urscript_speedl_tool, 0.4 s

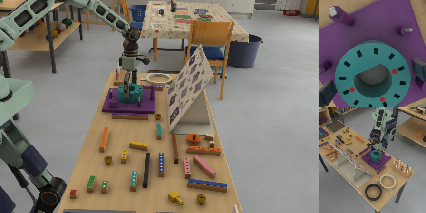R -114 629 1365, 0 100 -1, -17 -1 -99, 138. Base. Camera 686, 2 46 89, 100 -4 0

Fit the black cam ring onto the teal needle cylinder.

speedl(in_tool([0.000, 0.000, -0.079, 0.00, 0.00, 0.00]), a=5)
rq_move(0)
set_base([0.000, 0.000, 0.000])
